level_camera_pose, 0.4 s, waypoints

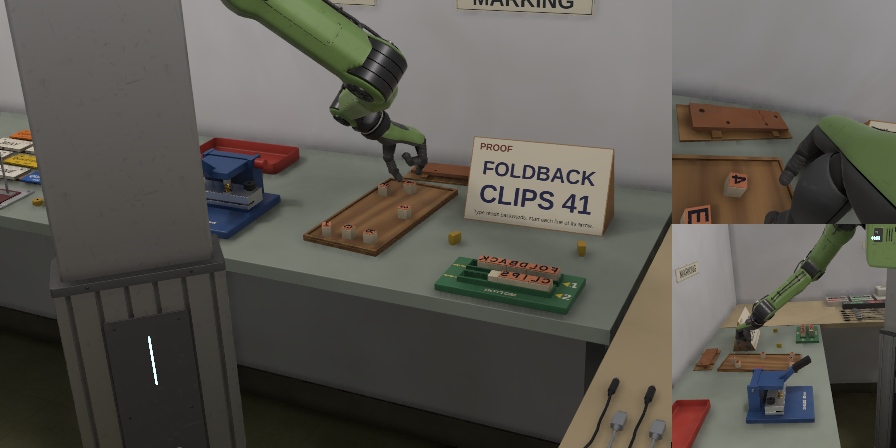R 105 740 1907, 10 99 12, 93 -13 34, 17, tips 15 25 124, 15 69 125, 6 43 74, -10 40 66. Base. Camera 813, -3 41 91, 100 6 0
R526685727510599512593487534017t500500500i500500500m500500500r500500500 B500500500

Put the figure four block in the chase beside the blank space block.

R527686735511599513599491488017i500499500m500500499r500501500 B500500501
